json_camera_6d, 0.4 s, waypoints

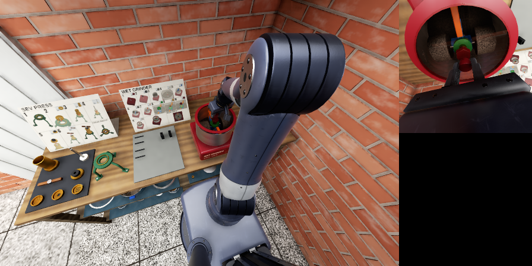R 87 -100 714, -14 32 94, -90 34 -25, 29. Base. Camera 793, 0 -58 -81
{"arm": {"position": [0.087, -0.100, 0.714], "rotation": [0.402, 0.883, -0.243, -0.905, 0.342, -0.253], "gripper": 0.029}, "base": [0.000, 0.000, 0.000]}

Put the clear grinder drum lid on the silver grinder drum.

{"arm": {"position": [0.087, -0.094, 0.722], "rotation": [0.402, 0.883, -0.242, -0.905, 0.343, -0.253], "gripper": 0.001}, "base": [0.000, 0.000, 0.000]}
